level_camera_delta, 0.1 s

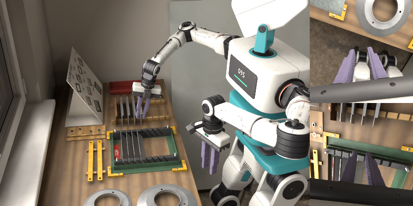R -76 1027 1574, -22 98 -2, 97 22 12, 20. L 185 917 1067, 0 100 1, -57 0 82, 31. Base. Camera 1135, 0 52 85, 100 1 0

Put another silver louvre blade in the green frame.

R503497560499500510500 L500500500500500500500 B500500500
